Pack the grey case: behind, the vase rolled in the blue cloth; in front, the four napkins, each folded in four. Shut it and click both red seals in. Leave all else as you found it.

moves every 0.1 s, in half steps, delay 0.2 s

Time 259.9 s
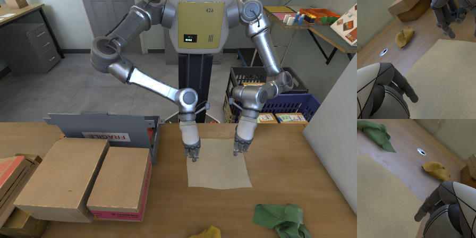C544 R514657362500600500512500401028t514521634i516582636m506547580r489544571e432574414 L563657367499600500529500596027t514479634i516419635m507453580r489456572e629630453

R500516502 L506512484500488500500
R500514502 L504518490500494500500
R498510502e508506498 L502518496498496498500
R498506502 L500514500498496500500
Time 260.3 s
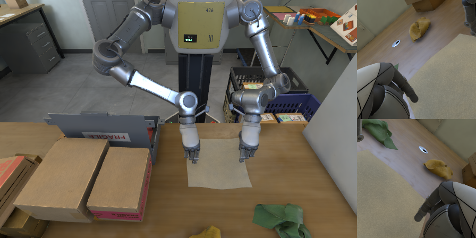C544 R515660362500600500512500401028t514521634i516582636m506547580r489544571e433576414 L565659362500600500517500599027t514479634i516419635m507453580r489456572e626631452

hold
L500500502
R500498502
hold
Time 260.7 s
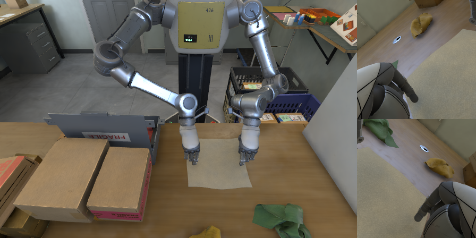C544 R514662362500600500512500401028t514521634i516582636m506547580r489544571e433576414 L565662362500600499515501599027t514479634i516419635m507453580r489456572e625632453

hold
hold
hold
L498498502
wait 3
R500500502 L498500502
R500504502 L498502502
R500508502 L500506502
R498508502 L500510502
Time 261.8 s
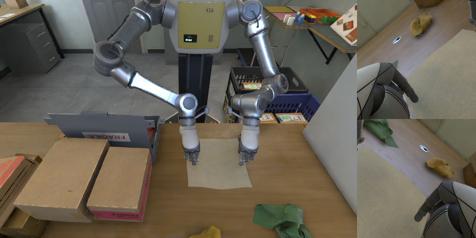C544 R515662362500600500512500401028t514521634i516582636m506547580r489544571e433577414 L565662362500600499515501599027t514479634i516419635m507453580r489456572e625633453

R500510502 L500510502
R500510502 L500510502
R500506502 L500508502
R500504502 L500504502
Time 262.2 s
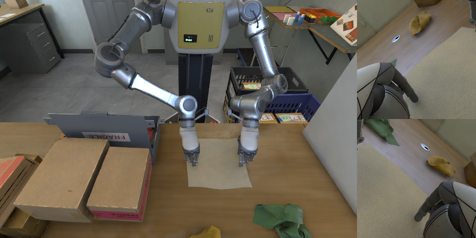C544 R514665362500600500512500401028t514521634i516582636m506547580r489544571e433579415 L565665362500600499515501599027t514479634i516419635m507453580r489456572e624633454

hold
Lt500501500
hold
hold
R500504500t500501500i500498500 L500502500
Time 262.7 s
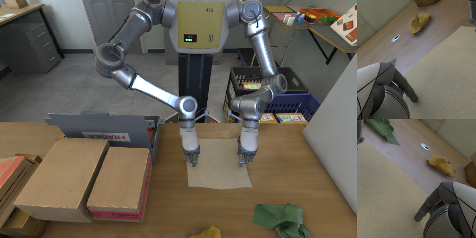C544 R514665362500600500512500401028t514520634i516581636m506547580r489544571e434579415 L565665362500600499515501599027t514479634i516419635m507453580r489456572e624633454

R500504498t500506499i501493499m500500499r500500499 L498502498t500501501
R500504496t500510498i501489498m501500497r500500497 L498504496i501500501
R500504496t501512498i502488498m501500496 L500504496
Rt500509499i501491499r500500497 L500504496
R500502496t500507499i500494499m500500497r500500497 Lt501497500
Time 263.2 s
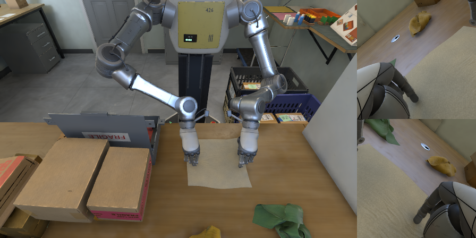C544 R515665361500600500512500401015t515528633i517571634m507547577r489544569e434579415 L565665361500600499515501599030t513482635i516419636m507453580r489456572e624633453

R500502496t500506499i500495499m500500497r500500497 L500506496
R500502496t500505499i500496499m500500497r500500497 L500506496
R500502496t499504500i500496500m500500497r500501497 L500506496t501495500i499499500
R500502496t499503500i500497500m500500497r500501497 L498506496t501495499
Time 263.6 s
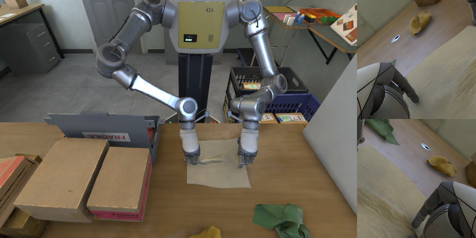C544 R515665361500600500512500401004t516536631i518565633m507547573r489544565e434579414 L565665360500600499515501599030t513483635i517420636m507453580r489456572e623633452

R500502496t499504500i500497500m500500497r500501497 L498506496t501494499
R500502496t499504500i500497500m500501498 L500506496i500498500
Rt499504500i500497500m500501498r500501498
R498502498t500504499i501497499m500502499
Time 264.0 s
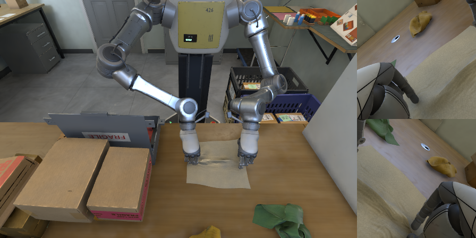C544 R515665359500600500512500401000t517539632i518561633m507547569r489545562e435579414 L564665359500600499515501599026t514479634i516421635m507453580r489456572e623633452

Rt499502500i500498500r500501499
Rt499500501i499500501r500501500 Li499497500
Rt499499501i499502501m499500502r500500502
Rm499499503r500499503
R498504502m500499504r500499504 Lt500499500i500498500
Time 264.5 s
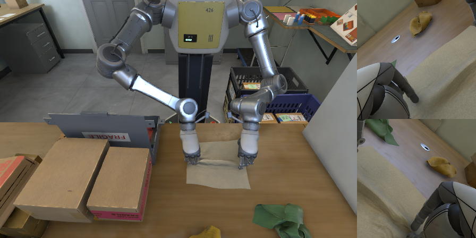C544 R515665359500600499512499401000t517539633i518561634m507549568r489546560e435579414 L564665359500600499515501599026t514479634i516419635m507453580r489456572e623633452

Rm500499504r500499504
Rt500498501i500501501m500500504r500499503
Rm500500504r500499503 L500502500
Rt499497501i499502501 Li501500500
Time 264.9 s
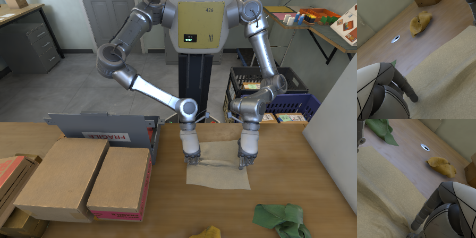C544 R515665359500600499512499401000t517539633i517562634m507547573r489545565e435579414 L564665359500600499515501599027t514479634i516417635m507453580r489456572e623633452

Rt499498501m500500502r500500502
Lt500500501
Rm500500501 Li500501501
Ri500501500
Rm500500501 Li500501500
Rr500499501
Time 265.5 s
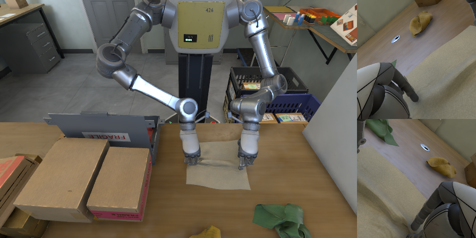C544 R515665359500600499512499401000t517539633i517562635m507547577r489544568e435579414 L564665358500600499515501599027t514479635i517418636m507453580r489456572e623632451

Lt500501499
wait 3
L500502500
L498502498i499500500
L498502496i499500500
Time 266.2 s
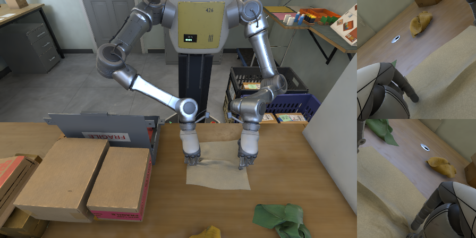C544 R515665359500600500512500401000t517539633i517562635m507547578r489543569e435579414 L564665358500600499515501599027t514479634i517419635m507453580r489456572e623633452

L500502494
L500502494
L498502494t500499501
L498502494
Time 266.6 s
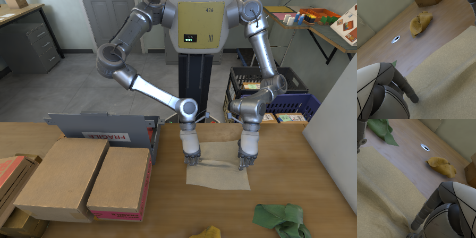C544 R515665359500600499512499401000t517539633i517562635m507547578r489543569e435579414 L564665357500600499515501599028t514480634i516420635m507453580r489456572e622632451

L498502494
hold
Lt501496500
hold
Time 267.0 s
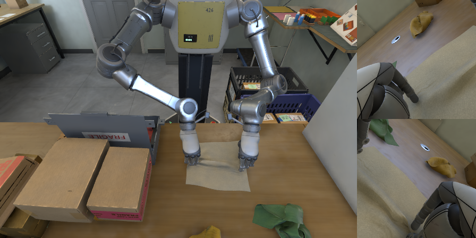C544 R515665359500600499512499401000t517539633i517562635m507547578r489543569e435579414 L564665356500600500515500599030t513483635i516419635m507453580r489456572e622632449

Lt501495499
Lt501496499i501498500
hold
L500502500i500498500
L500498500i500498500
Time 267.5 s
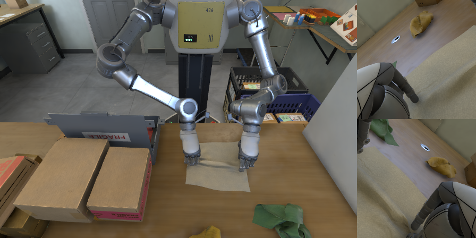C544 R515665359500600500512499401000t517539633i517562635m507547578r489543569e435579414 L564665356500600499515501599027t514479634i517419635m507453580r489456572e622632450

L500496500
L500492500t500501500
L498490502t500502500
Li500501500
hold
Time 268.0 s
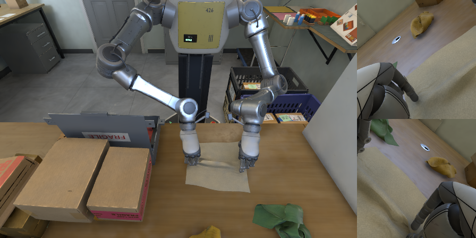C544 R515665359500600500512500401000t517539634i517562635m507547578r489543569e435579414 L564664356500600499515501599028t514480634i516417635m507453580r489456572e622632449

hold
L500500502t500499500i500502500
L502500504t500496500i500504500m500500499r500500499
L502502504t500499500i500501500m499500500r500501500
L500502504t500498500i500502500
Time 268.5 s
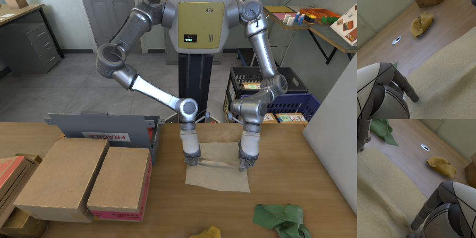C544 R515665359500600500512500401000t517539633i517562635m507547578r489543569e435579414 L564664356500600499515501599026t514479634i517420635m507453580r489456571e622632450

L498504502t500501500i500499500m500500501
L498504502
L500504500r500499500
hold
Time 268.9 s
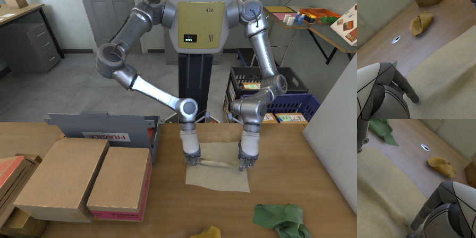C544 R515665359500600500512500401000t517539633i517562635m507547578r489543569e435579414 L564665356500600499515501599026t514478634i517420635m507453580r489457572e622632450

hold
Lt500499500i499500500
L500502500t500498500i500501500
L500502498t500494499i500506499m500500498r500500498
Lt501489499i501510499m500500496r500500497
L498502498t501489499i501510499r500500497
Lt501491499i501508499m500500497r500500497
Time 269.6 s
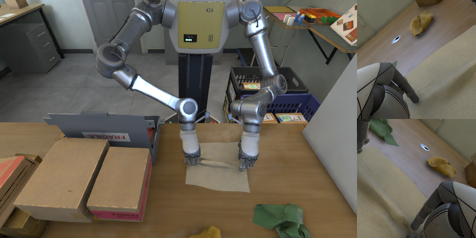C544 R515665359500600499512499401000t517539633i517562635m507547578r489543569e435579414 L564665356500600499515501599022t514476633i517423635m507453579r489456570e622632450

L500502498t500492499i500506499m500500497r500500497
L500502498t500493499i500506499m500500497r500500497
Lt500494499i500505499m500500497r500500497
L500502498t500494499i501505499m500500497r500499497
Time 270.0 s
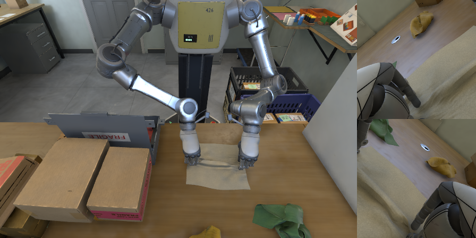C544 R515665359500600500512500401000t517539633i517562635m507547578r489543569e435579414 L564665355500600499515501599007t516466633i517433634m507453574r489456566e621632449

Lt500495499m500500497r500499497
Lt499496500i500503500m500500497r500499497
L498500500t500497500i500503500m500499498r500499498
Lt500496499i500504499m500499498
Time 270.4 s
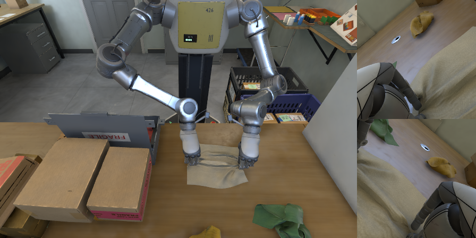C544 R515665359500600500512500401000t517539633i517562635m507547578r489543569e435579414 L564665355500600499515501599000t517461632i518437633m507453570r489455562e621632449

Lt500498500i500502500m500498499r500499499
Lt499501501i499499501
Lt499503501i499498501m500500501r500500501
Lt499500500i500500501m500500502
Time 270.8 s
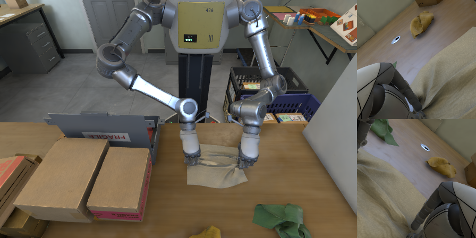C544 R515665359500600500512499401000t517539633i517562635m507547578r489543569e435579414 L564665355500600499515501599000t517459632i517439634m507452568r489454561e621632449

Rt499497501i499502501m500500501r500500501 Lt499501501i500500501m500501503r500501502
Rt499496501i499504501m500500502r500500502 Lt499502501i500498501r500501502
Rt499495501 Li499498501m500500503r500501503
Rt499494501i499505501 Lm500500503r500501503
Rt499494501i499505501 Lm500500504r500501503
Rt499494501i499505501
Rt499494501i499505500 Lm500500503r500500502
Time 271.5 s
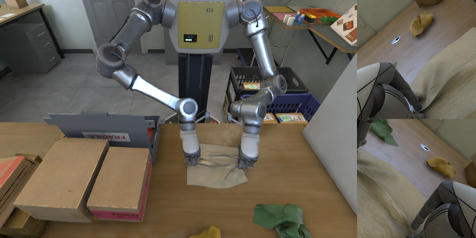C544 R515665359500600499512499401003t516537634i517565635m507547580r489543571e435579414 L564665355500600499515501599000t517460633i517439634m507453574r489456566e621632449

Rt500498501i500501501
Rt500501500i500497500 Lt499502501i499497501m500500502r500500503
Rt500506498i501492498m500500498r500500498 L502502502t499503501i499496501m499500502r500501503
R498506504t501511497i502488496m500500496r500500497 Lm499500503r500501503
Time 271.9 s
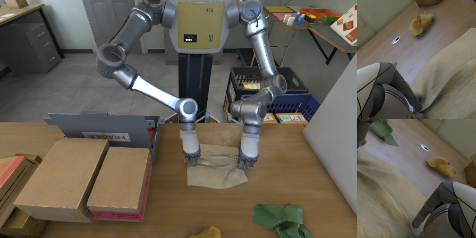C544 R515665359500600499512499401005t516536634i517566636m507547580r489543571e435579414 L564665355500600499515501599000t517461633i517439634m507453576r489456568e621632449

Rt500508498i501492497r500500497 Lt499503501r500500502
Rt500507498i501494498m500500497r500500497 Lt500501500i500499500m500500502
Rt500505499i501496499m500500497r500500497 Lt500496499i500503499m501500500r500500499
Rt500504499m500500497r500500497 Lt500492498i501508498m500500496r500500497
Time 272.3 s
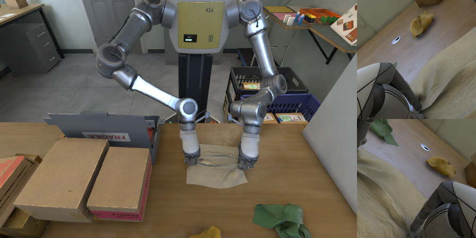C544 R515665359500600499512499401000t517543632i518557633m507547576r489543568e435579414 L564665355500600499515501599000t517461634i517437635m506453579r489457571e621632449

Rt500504499m500500497r500500497 Lt501490497i502509497r500500497
Rt500505499i500497499m500500497r500501497 Lt500492498i501507498m500500497r500500497
R500500502t500505499m500500497r500501497 L500500502t500493498m500500497r500500497
Rt500505499m500500497 Lt500493498m500500497r500500497
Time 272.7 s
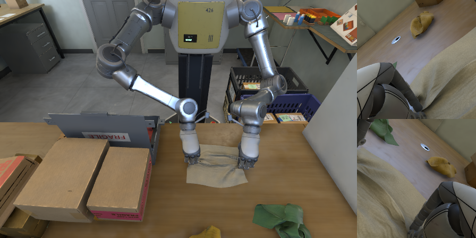C544 R515665359500600499512499401000t518544632i519556633m507548572r489543564e435579414 L564665355500600499515501599000t517457633i518441634m507453576r489457568e621632449

Rt500505499i501496499m500501497r500501498 Lt500493498i501507498m500500497r500500497
Rt500505498 Lt500493498m500500497r500499497
Rt500505498i501495498r500502499 Lt500492498m500500497r500499497
Rt500506498 Lt500492497i501507497m500500497
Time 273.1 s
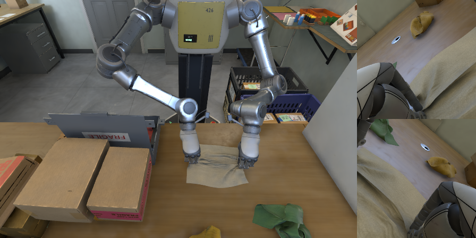C544 R515665359500600499512499401000t518545633i518556633m507548568r489545561e435579414 L564665355500600499515501599000t517457633i518441634m507452573r489456564e621632449

Rt500506498 Lt500492497i501508497m500500497r500499498
Rt500506498 Lt500492497m500499497
Rt500506498 Lt500492497r500499499
Rt500506498 Lt500492497r500498499
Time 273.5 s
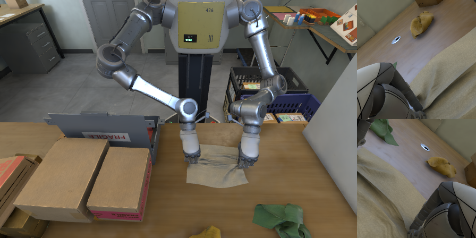C544 R515665359500600499512499401000t518544633i518556633m507549568r489547560e435579414 L564665355500600499515501599000t517457633i518441634m507452568r489455561e621632449

R498498502t500506498 L500498500t500491497
R498496502t500506498 L500494500t500491497
R498488502t500505498 L500488502t500491497
R498480502t500506498e502482496 L502480502t500491497e506488490
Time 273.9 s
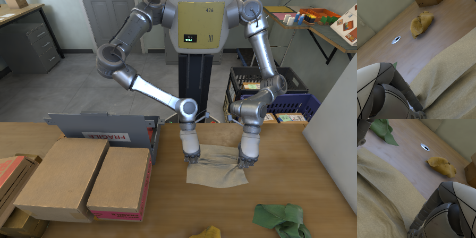C544 R515665359500600500512500401000t518545633i519556633m507549568r489547560e435579414 L564665354500600499515501599000t517457633i518442634m507451568r489453560e621632449

R498472502t500506498 L502472502t500492497
R500468502t500506498 L500466502t500492497
R500462502t500497502i499504502m499498512r500497511 L500462502t500492497
R498458502t500499502i499502503 L500458502t500491497
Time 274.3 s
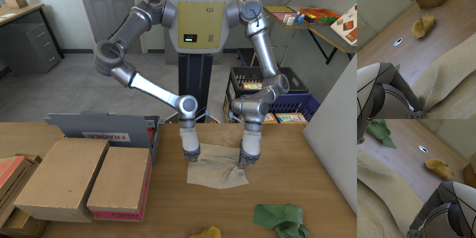C544 R515660359500600499512499401000t518544633i518556633m507549568r489547560e434575414 L564660355500600499515501599000t517457633i518442634m507451568r489453560e623629447

R500454504t500501501i499500502 L500452506t500491497
R500446506t500504500i500496500e498460494 L500448510t500491497
R500442512t500504499i501494498 L500442514t500491497
R500458510t501509497i502490496m500500498r500500498 L500458512t500491497
